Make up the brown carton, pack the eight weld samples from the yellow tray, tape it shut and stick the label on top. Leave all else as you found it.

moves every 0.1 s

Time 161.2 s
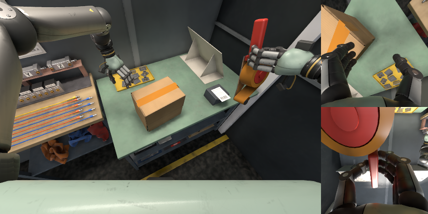C555 R584568354456528585412507453016t500481645i523515646m500514646r477513645e637527218 L446624377517597481410523536092t500555645i523446647m500446647r477446647e419532320 E500555

B518461569
B519459573
B520457578
B521456580
B521455581
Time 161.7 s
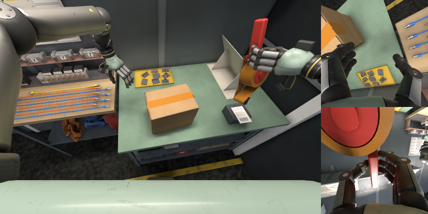C555 R584568354456528585412507453016t500481645i523515646m500514646r477513645e637527217 L446624377517597481410523536092t500555645i523446647m500446647r477446647e418532320 E500555

B521455581
B521456579
Rr500485494 B520459574
B518461570
B516464566
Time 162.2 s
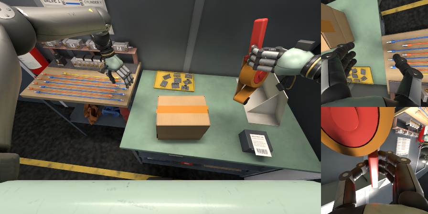C556 R584568354456528585412507453016t500481645i523515646m500514646r477513645e637527217 L445625377517597481410524536092t500555645i523446647m500446647r477446647e418532319 E500555

B515467559
B512472550
B510476543
B508481534
B506487523
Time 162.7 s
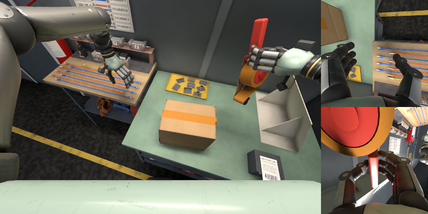C556 R583568354456528585412506453016t500481645i523515646m500514646r477513645e638527219 L445624377517597481410524536092t500555645i523446647m500446647r477446647e417532318 E500555

B503493513
hold
hold
hold
Rt500533482
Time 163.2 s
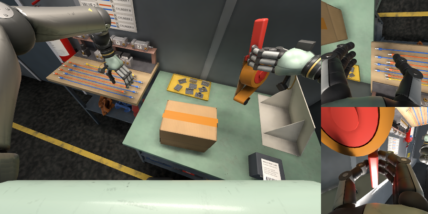C555 R584568354456528585412507453016t500481645i523515646m500514646r477513645e639527221 L446624377518597481410524536092t500555645i523446647m500446647r477446647e418532318 E500555

hold
hold
hold
hold
R504507497499501499500 L504502492503505495500
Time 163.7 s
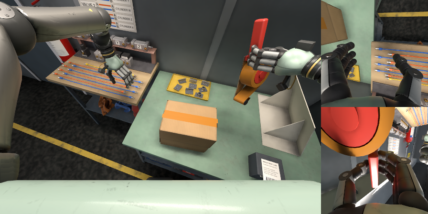C556 R584568354456528585412507453016t500481645i523515646m500514646r477513645e639527221 L446625377518597481410524537092t500555645i523446647m500446647r477446647e418532318 E500555

R511516497 L511504486506510491500
R513519497498501499500 L513504484507512489500
R513519497498501499500 L513504484507512488500
R513520497498501499500r500486495 L513505485507512488500
R513520498499501499500 L514505485507512489500
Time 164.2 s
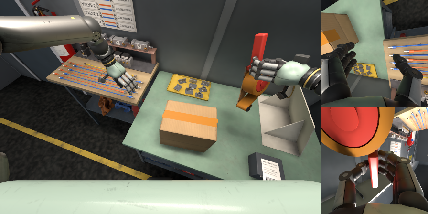C555 R592580353458532585411506454016t500481645i523515646m500514646r477513646e640527222 L454627369534593488427534559092t500555645i523446647m500446647r477446647e401533312 E500555

R513520498498502499500 L514505485507512489500
R513520497498502499500 L513505485507512488500
R512519497498501499500 L512504485507512488500
R512518497498501499500 L512505484507512489500
R513520497498502499500 L513505485507512489500
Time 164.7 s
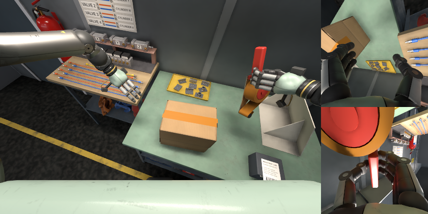C555 R600592352461535585410505457016t500481645i523515646m500514646r477514646e640529224 L462630362550586490451538579092t500555645i523446647m500446647r477446647e390539307 E500555

R513519497 L514505486506512488500
R513519497498501499500 L514505485506512488500
R513519498498501499500 L513505485507512489500
R513519498498501499500 L513505485507512489500
R513520497498502499500 L513505485507512488500
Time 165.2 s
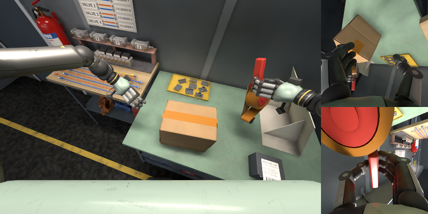C555 R607604352463538585409504458016t500481645i523515646m500514646r477514646e641532227 L471633354564576487478535591092t500555645i523446647m500446647r477446647e385545304 E500555

R513518497498502499500 L513505486507512489500
R513519497 L513505486507512489500
R513519498498501499500 L513505485507512488500
R512519498498502499500 L513506485507512488500
R512519497498502499500 L513505486507512489500e504510504
